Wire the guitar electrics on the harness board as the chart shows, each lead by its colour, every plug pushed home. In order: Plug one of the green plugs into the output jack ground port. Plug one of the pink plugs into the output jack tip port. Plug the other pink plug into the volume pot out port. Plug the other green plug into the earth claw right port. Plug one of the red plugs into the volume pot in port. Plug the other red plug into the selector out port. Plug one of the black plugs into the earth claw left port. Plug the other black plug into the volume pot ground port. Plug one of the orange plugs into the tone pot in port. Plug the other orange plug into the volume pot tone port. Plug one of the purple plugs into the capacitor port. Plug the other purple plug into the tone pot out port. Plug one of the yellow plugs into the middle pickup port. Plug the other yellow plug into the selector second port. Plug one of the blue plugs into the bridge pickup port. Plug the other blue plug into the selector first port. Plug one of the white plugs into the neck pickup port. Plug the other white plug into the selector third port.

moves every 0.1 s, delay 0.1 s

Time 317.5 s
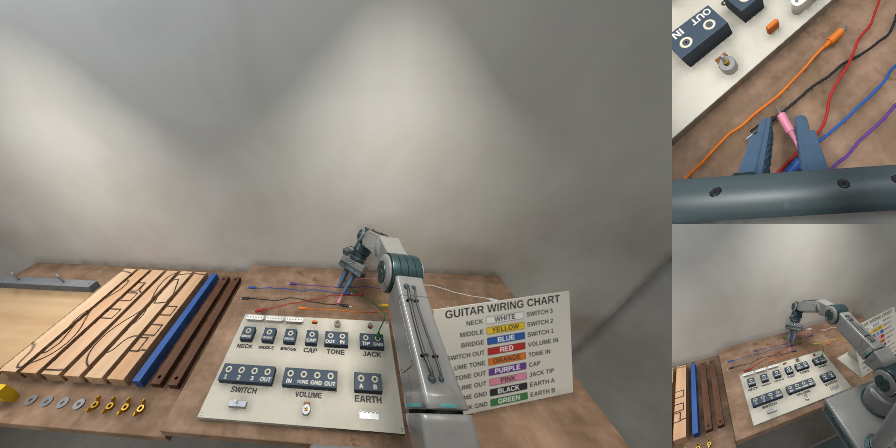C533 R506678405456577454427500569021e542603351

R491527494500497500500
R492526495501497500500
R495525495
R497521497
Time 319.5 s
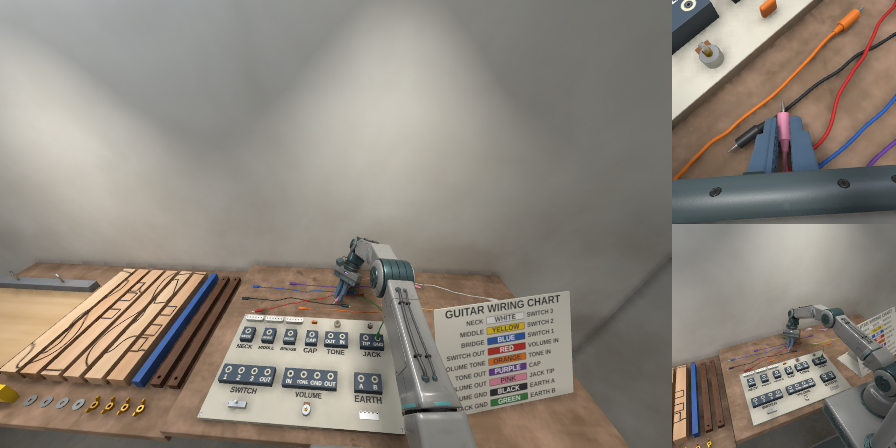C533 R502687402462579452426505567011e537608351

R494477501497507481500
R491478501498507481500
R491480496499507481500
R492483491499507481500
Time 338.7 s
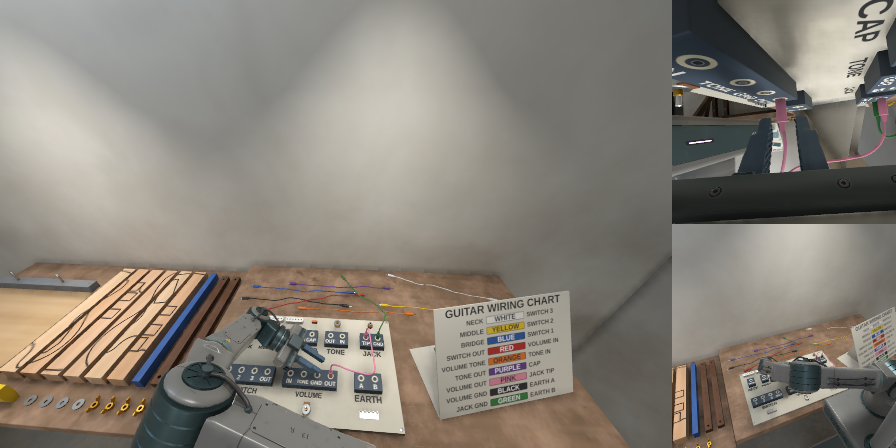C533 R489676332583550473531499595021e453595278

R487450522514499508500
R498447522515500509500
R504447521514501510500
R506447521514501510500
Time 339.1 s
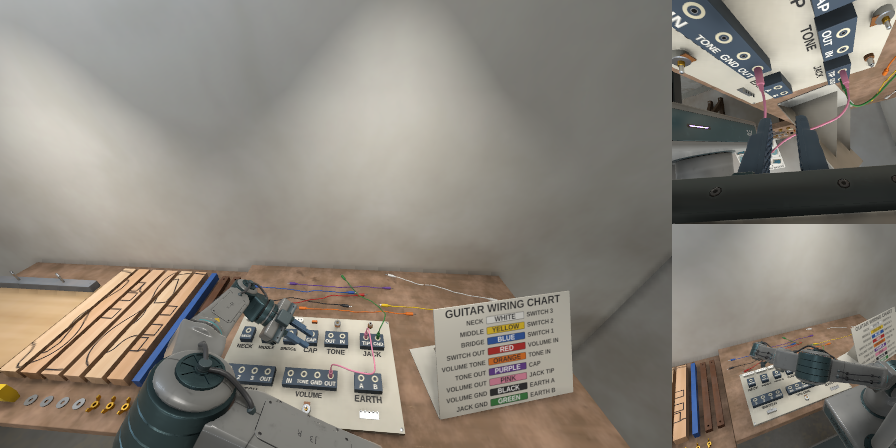C533 R482656341577562484532486594021e457581275

R507447521514500510500
R508447520514501510500
R509446521514501510500
R510449526514502511500
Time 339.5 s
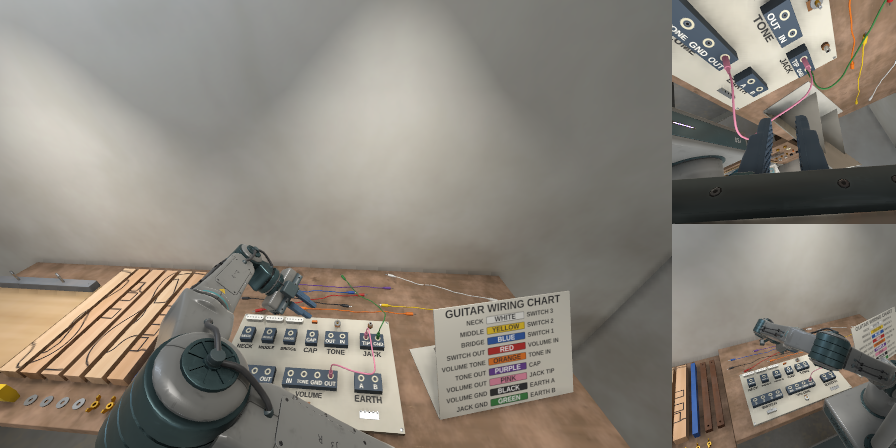C533 R485635349566575496536473589021e467565270

R510453531514502512500
R514462539513502512500
R517471546513502512500
R520483553512502512500
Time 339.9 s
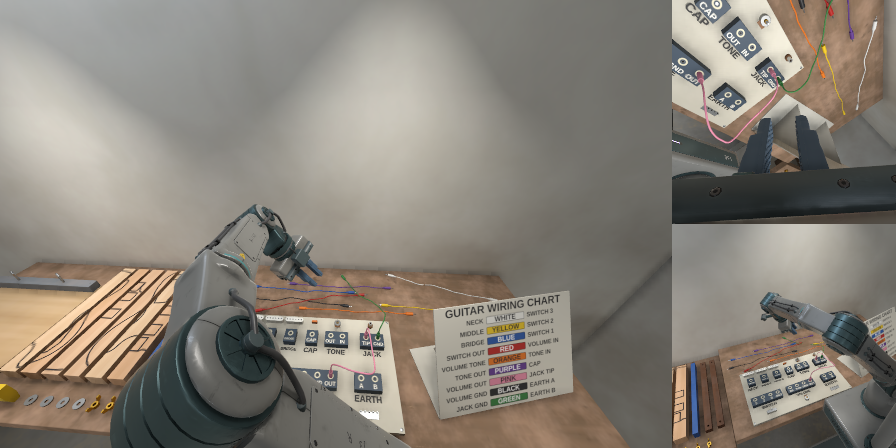C533 R489616361553584509544463582021e476555271

R520492556512503513500
R521498557512503514500
R521500557512503514500
R521501556511502514500
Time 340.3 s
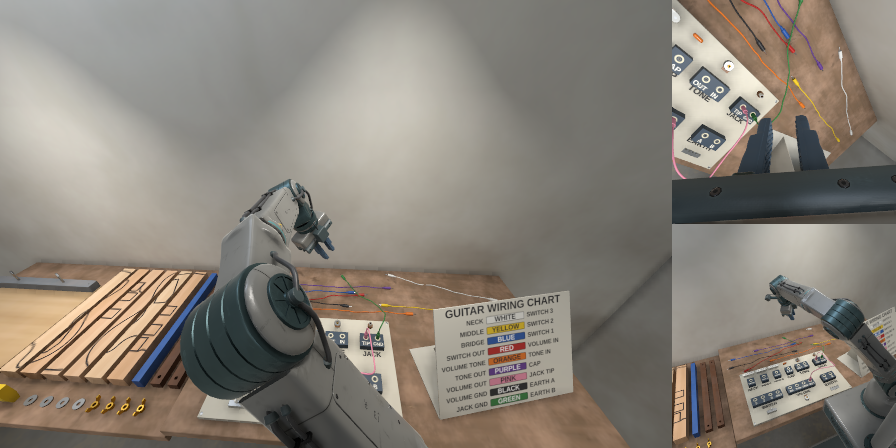C533 R497611383538590522554459574021e483553283

R521504556511502515500
R520513554511502515500
R518523550510503516500e516508534
R514537541509503516500e514509529
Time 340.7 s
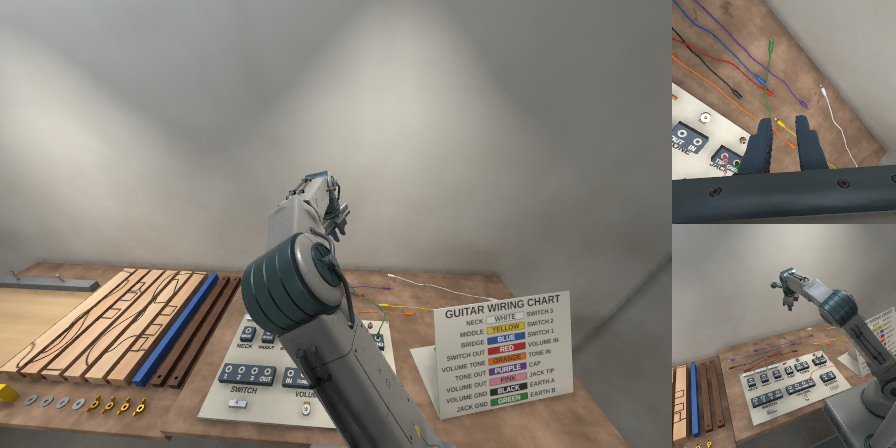C533 R505613405521592534565461565021e490553298

R511547531509503516500
R508555520509503516500
R505558514508503516500
R504560511507502516500
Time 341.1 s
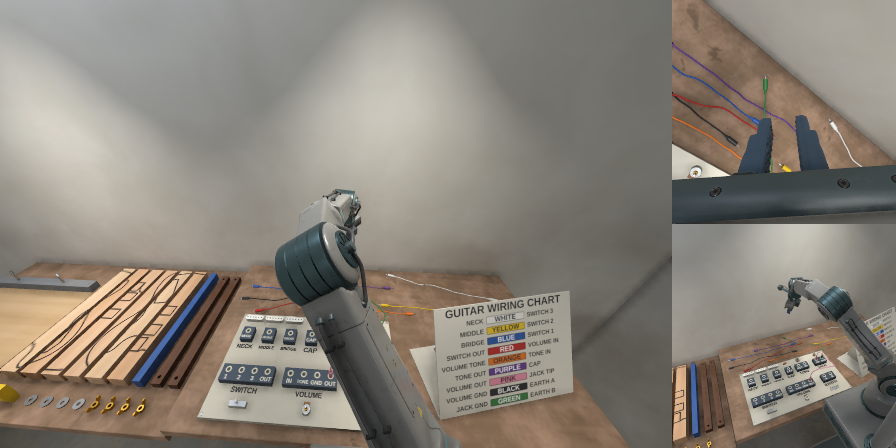C533 R510629419503589545575469558021e496556308

R504560511507502517500
R504560510506502517500
R504560509506502517500e547512535
R503560509505502517500
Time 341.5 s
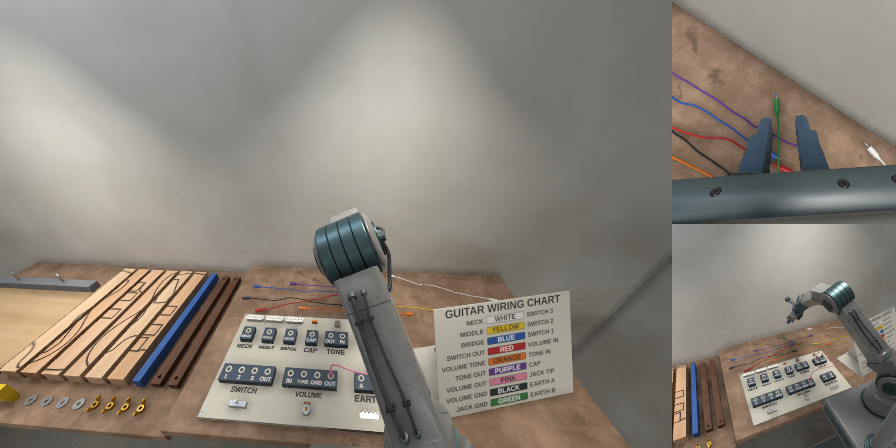C533 R511652424485583553583481553021e509558319

R503559508504502517500
R503552508503501514500
R502544507502500509500
R499527504501499505500
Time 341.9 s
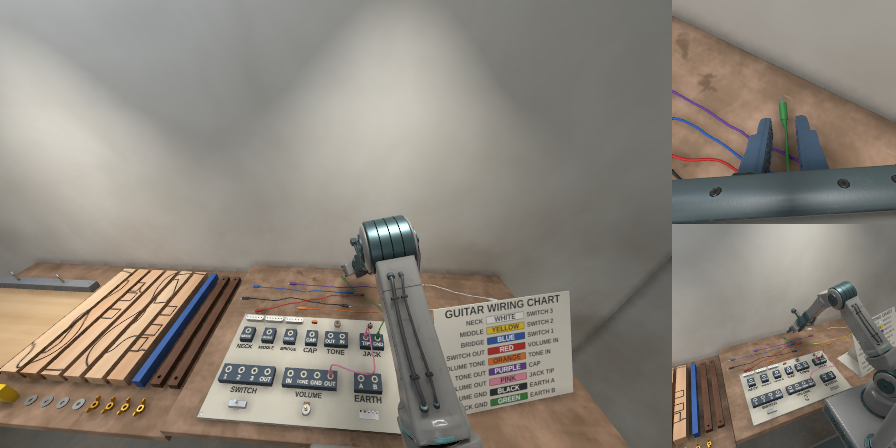C533 R513674428469575559587497549021e526567333

R499511501501500502500
hold
hold
hold
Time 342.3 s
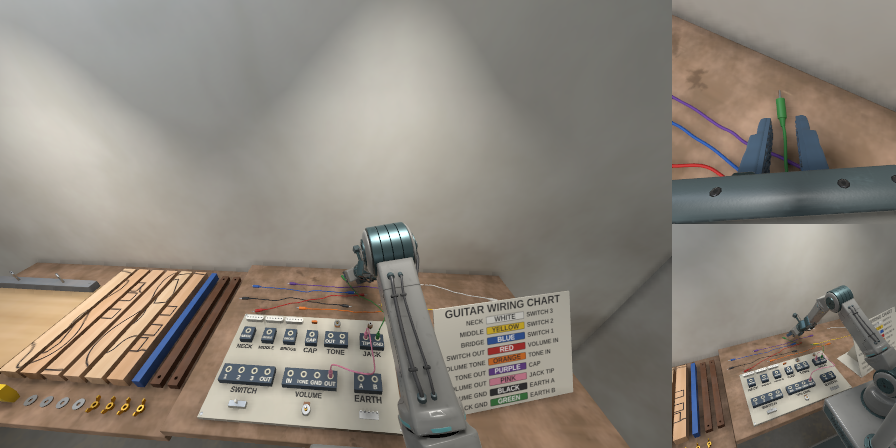C533 R513681430466573560587500549021e527572337

R495507506500499500500
R490513512500498500500
R488519516499497500500
R489519516499497500500
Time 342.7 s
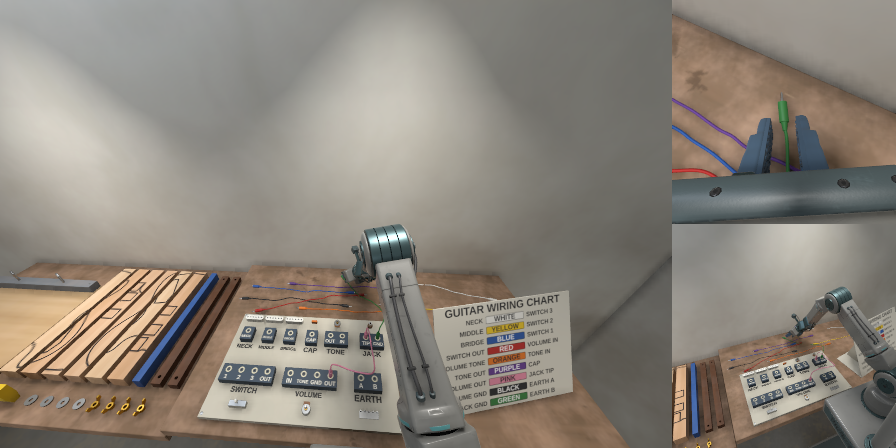C533 R511683432466573559586500550021e527575339

R492519511e495522511
R495519507
R498513503
R500506501
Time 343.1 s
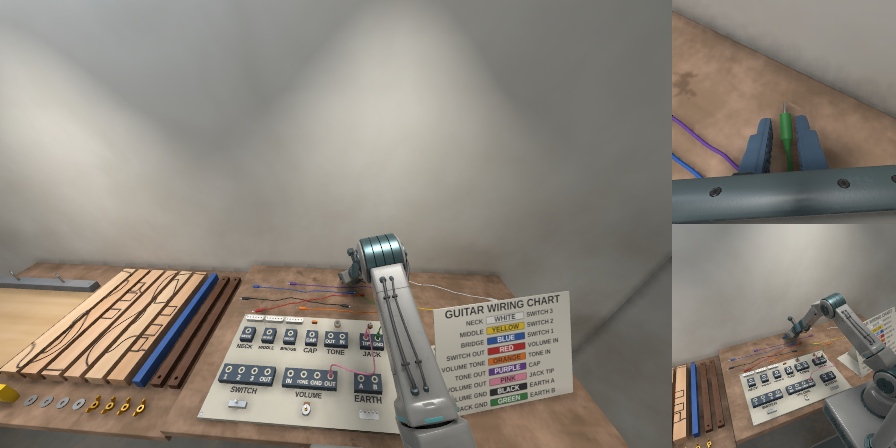C533 R508691436464573558585500553021e526584343

R500502500
R500502500
hold
R500502500500500500479
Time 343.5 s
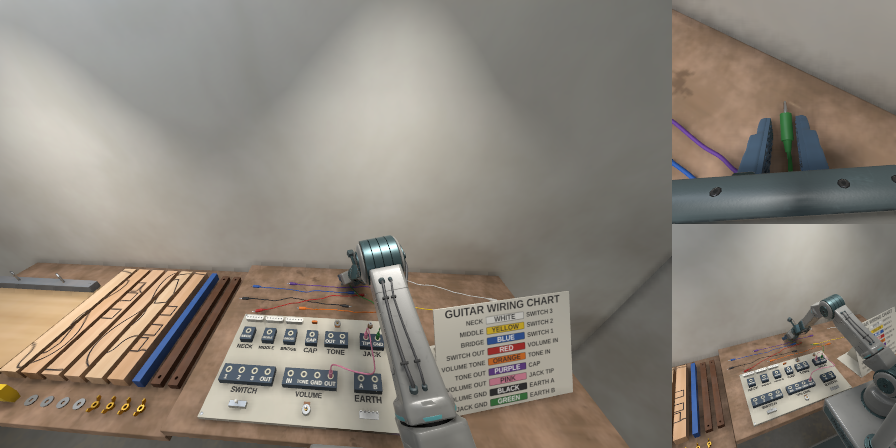C533 R508692437464573558585500553021e526585344

hold
hold
hold
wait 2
R502487495498500497500
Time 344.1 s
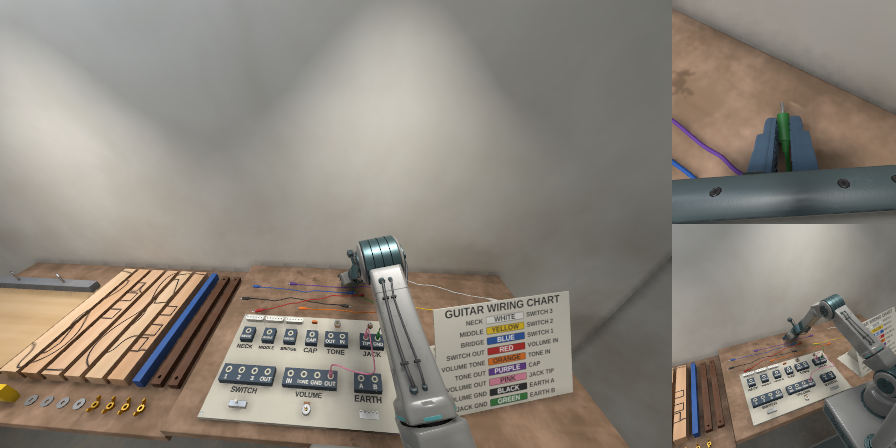C533 R508692437464573558585500553011e526585344

R503472489496499494500
R504459479494499489500
R505460470491498486500e468463469
R506464464490498484500e457467465
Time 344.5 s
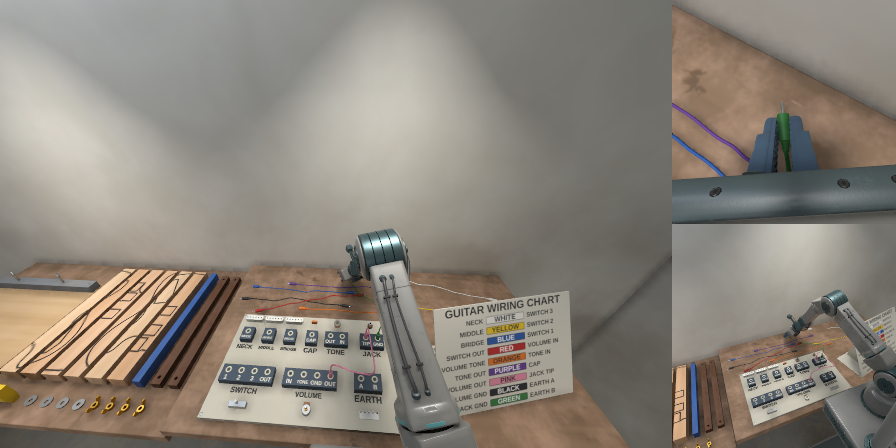C533 R509683432469578554584496554011e523576338

R508468459489498483500
R509471457488498484500
R510474455487498484500
R509476455487497484500
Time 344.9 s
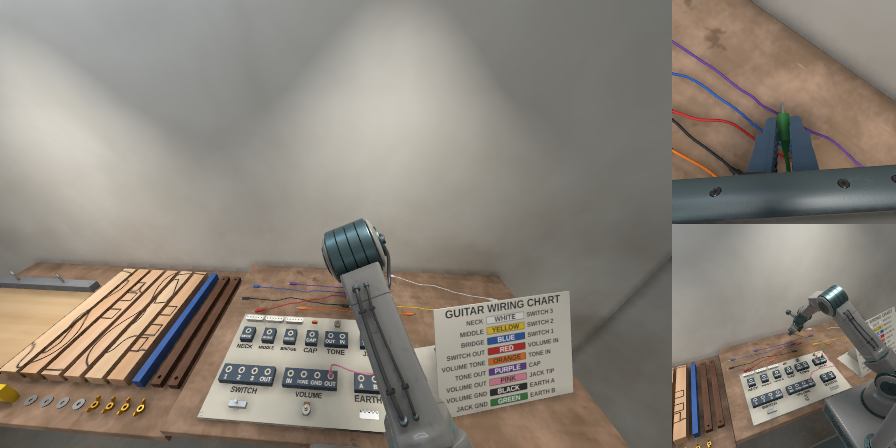C533 R512670417486590542581486558011e508564324

R508476455487497484500
R507478454487497485500
R507481453486497485500
R505485451486497486500
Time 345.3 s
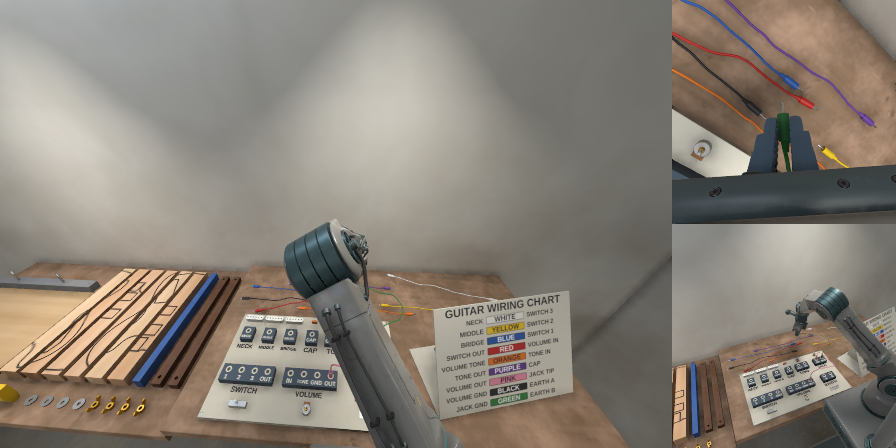C533 R515661399504597526574480564011e496559311

R502488450486497486500
R500493449485497486500
R498497450485497486500
R496501450484497487500
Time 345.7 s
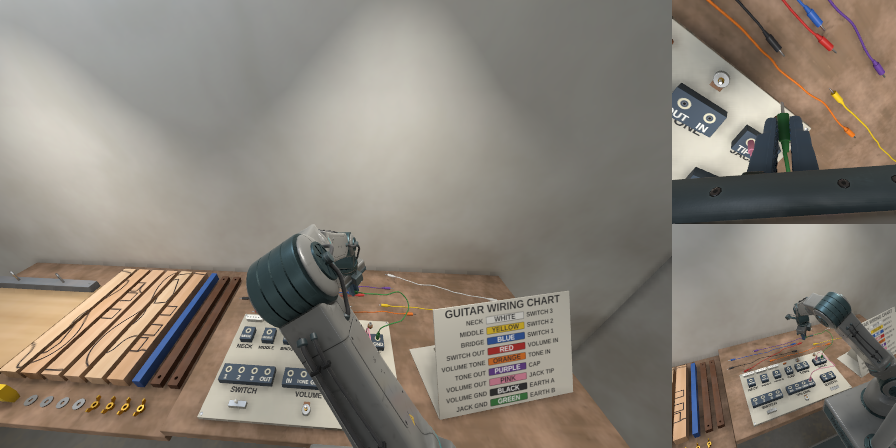C533 R517656380522597508567478571011e487557300

R495503449484497487500
R495505449484497488500
R495507450484498488500
R496511452483498488500
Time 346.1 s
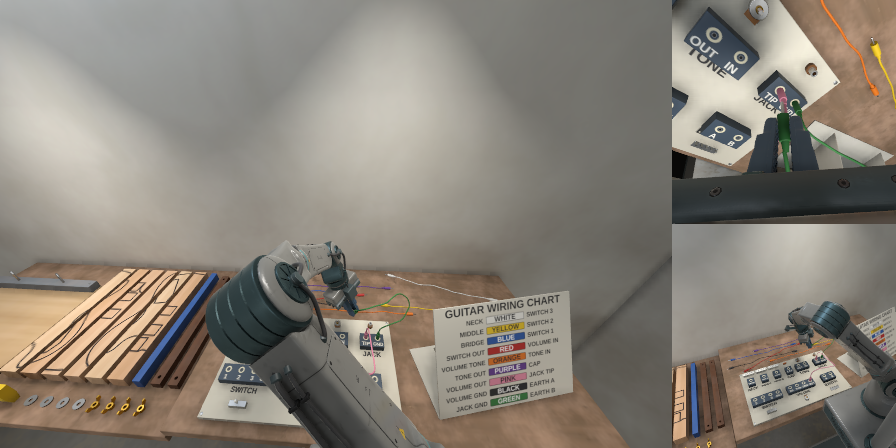C533 R515657360539591490560482578011e479559291

R498516454483498489500
R502525460483498489500
R509532466484499490500
R520533471486499491500
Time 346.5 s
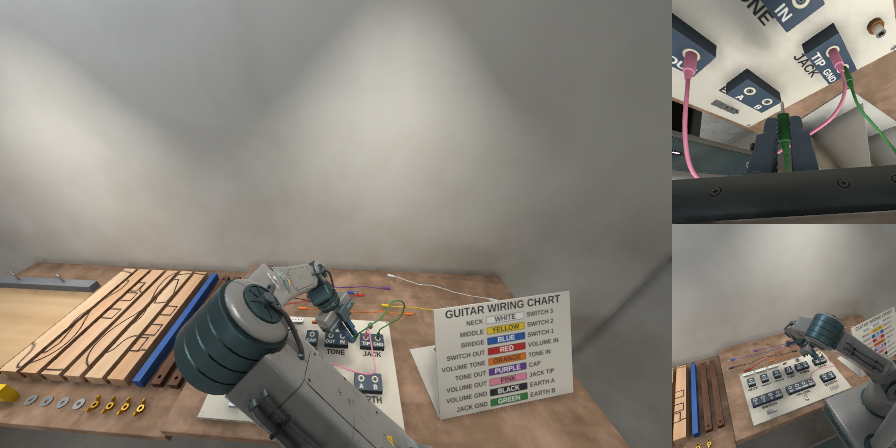C533 R515663342554580472556491582011e471566288

R530528472489499494500
R534519475493500497500
R531512479
R519505488500500500500
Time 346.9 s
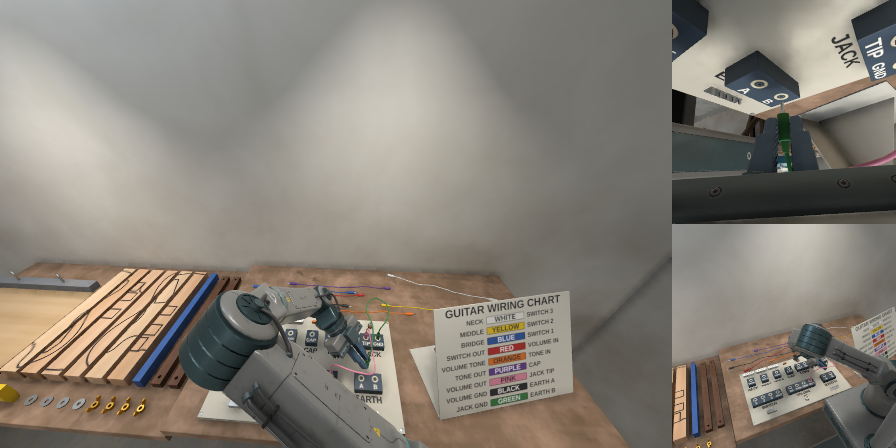C533 R525675330561569461554499584011e467575293

hold
hold
hold
R500500500
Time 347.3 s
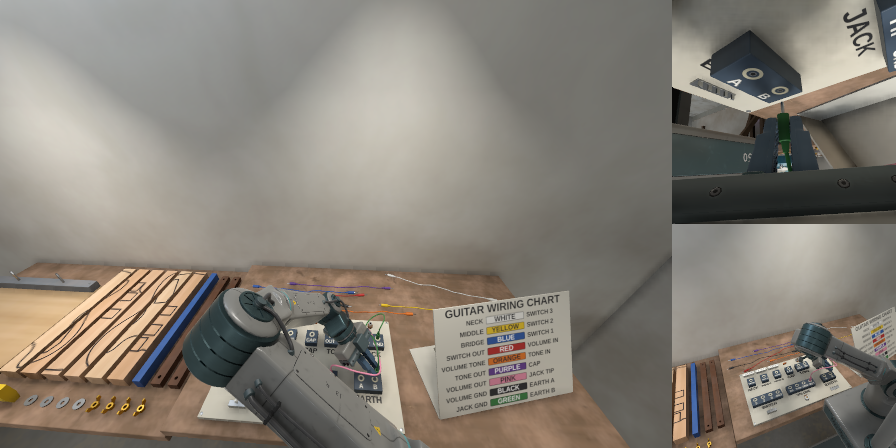C533 R530676327561569461554499584011e467575293

R500501500
R499503500
R499506500
R500508500
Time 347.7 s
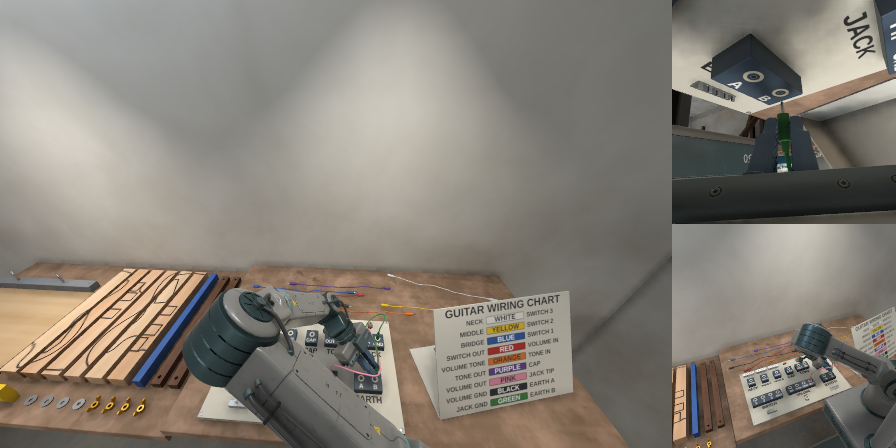C533 R529677327561569461554499584011e467575293

R500509500
R500509500
R500509500
R500510501
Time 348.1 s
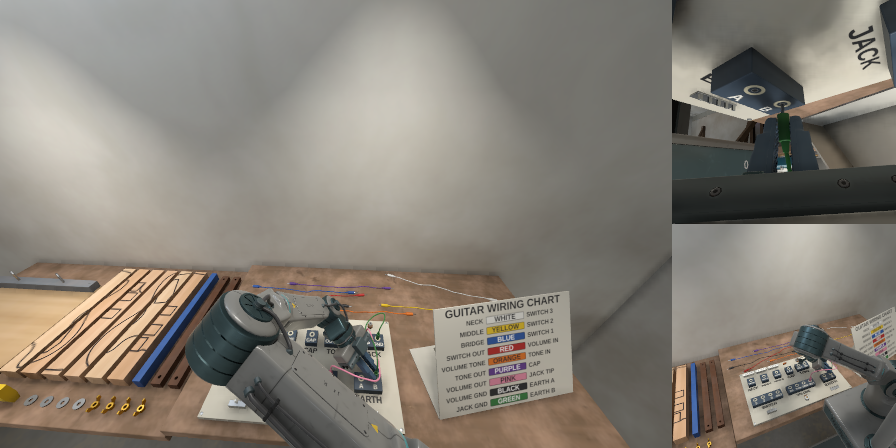C533 R529680327561568460555500584011e466578295

R501511500
R502512499
R503511499
hold
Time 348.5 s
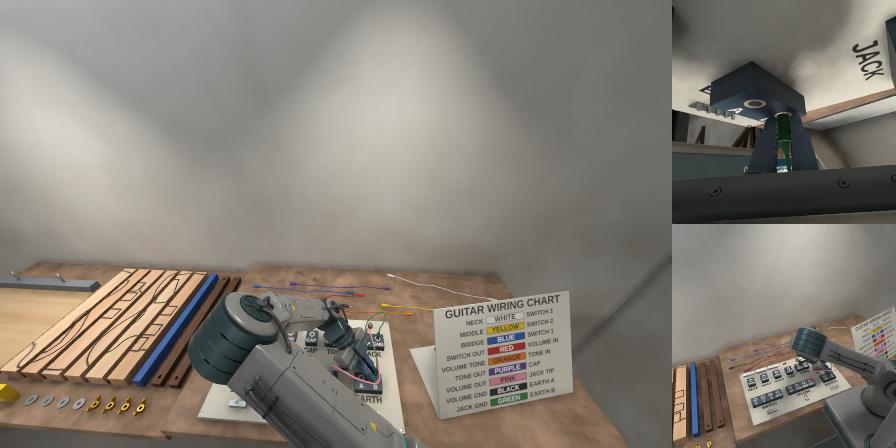C533 R529683327562568460554500584011e466580296

hold
hold
R501504500501500501500
R501501500500500500510
R501500500
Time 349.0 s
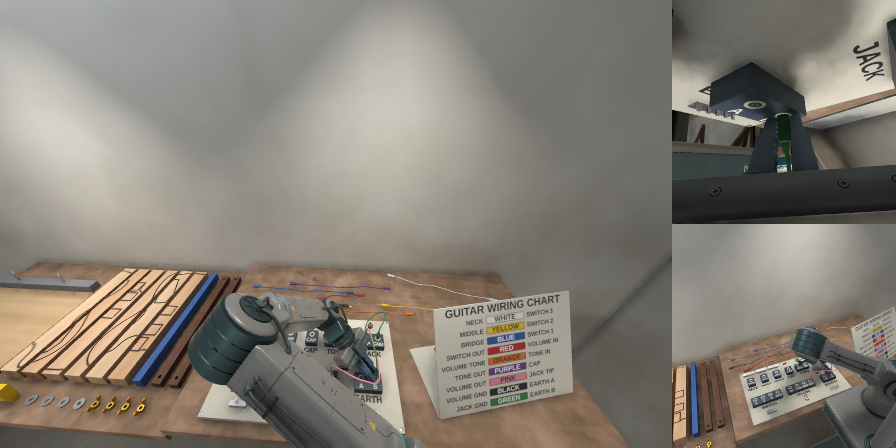C533 R529683327562567460555500584011e465581296

hold
R500499500
R498497501
R489489507
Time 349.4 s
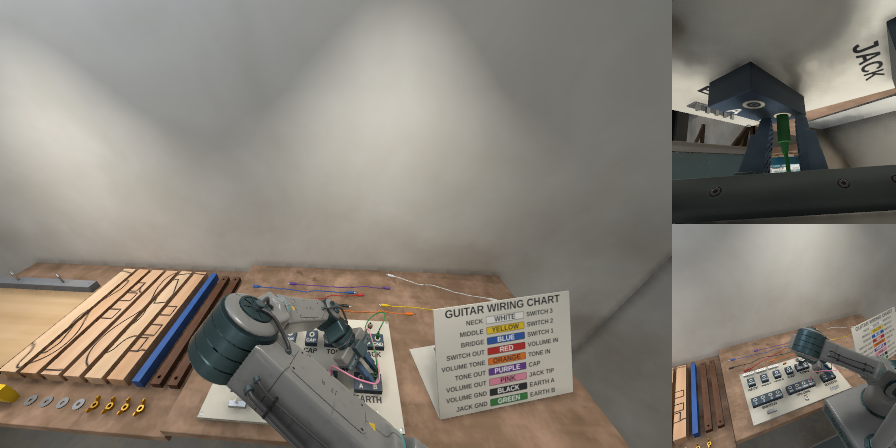C533 R529683327562567460555500584021e465581296

R480479513500500501500
R472472518500499504500
R470469520499499508500
R470470520497499513500
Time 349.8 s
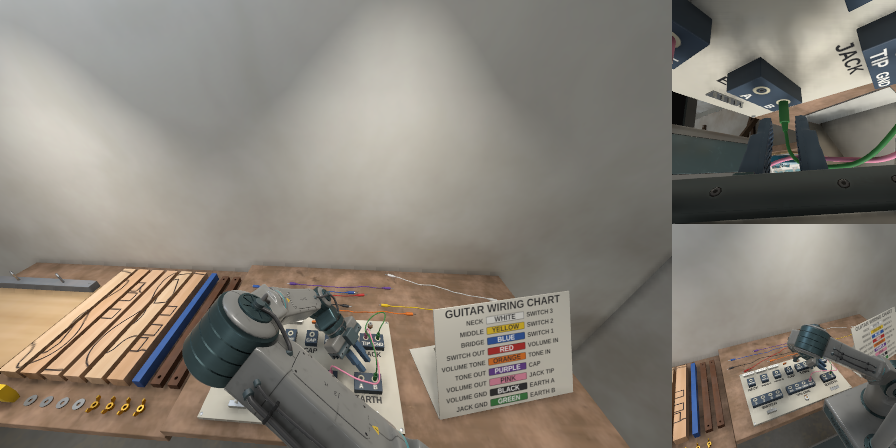C533 R521674332560569460554502584021e467576294

R472473520497498517500
R472475519497498519500
R471476519498498519500
R470478520498497519500e521482506
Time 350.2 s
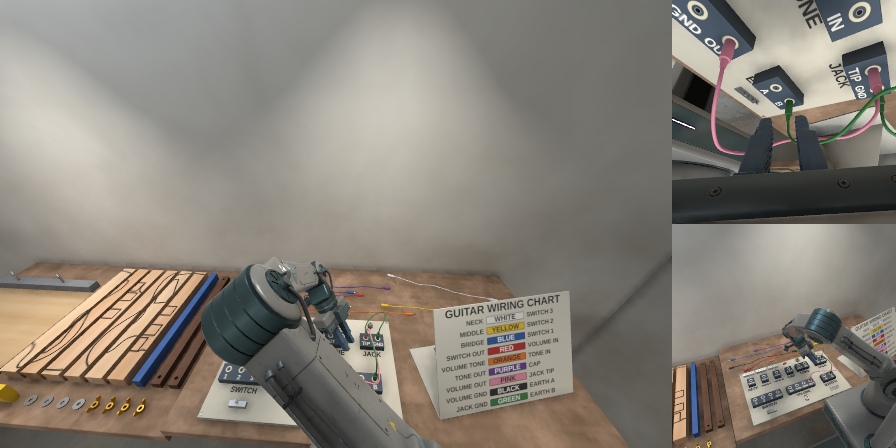C533 R509663340544580458550517585021e475565295

R469480522498497519500e519486507
R468483522499497520500e518490510
R467486523500497520500
R466491524501496520500
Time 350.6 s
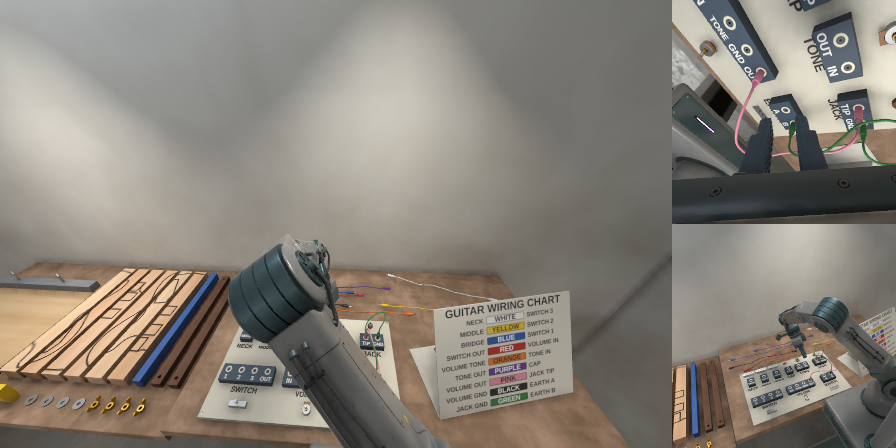C533 R497655349523588459539531587021e484559298

R465495524501496519500
R465499524502496519500
R465501524502496519500
R465502525503496519500
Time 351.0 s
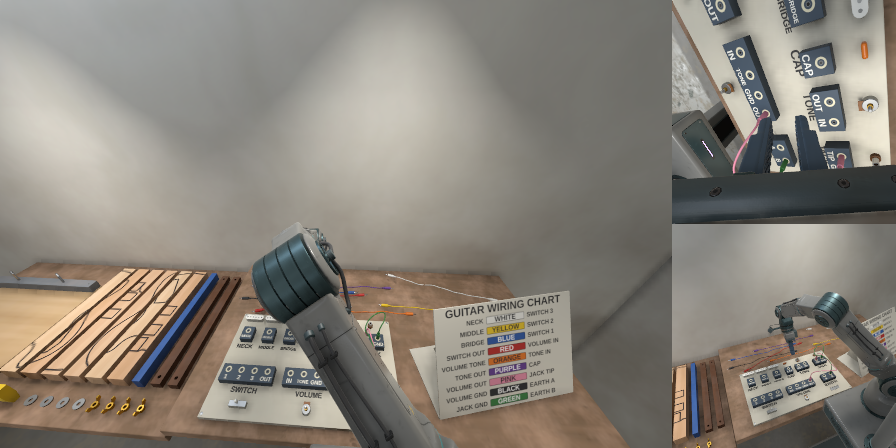C533 R482653358502592461525538589021e489558303

R465504525504496519500
R466504525505496519500
R466504524505496519500
R465504524506496519500
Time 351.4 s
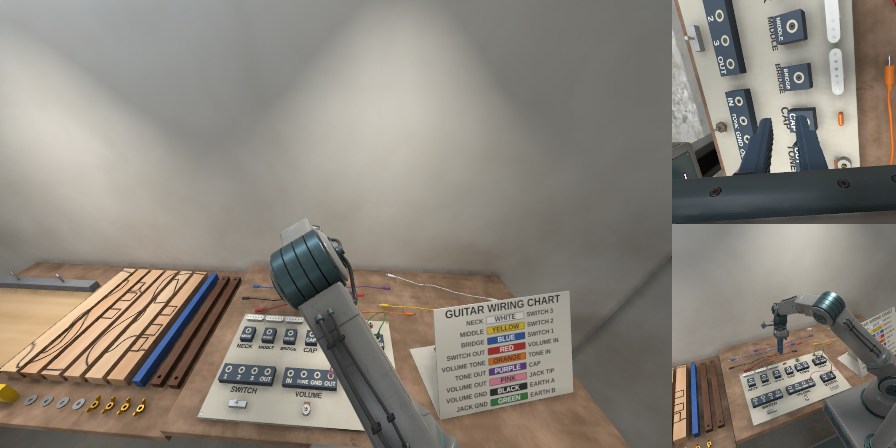C533 R468654368480591465509538592021e492561310

R465505524506497518500
R465508524507497518500e502514516
R466511524507497518500e502517517
R468516523508497518500e502518518
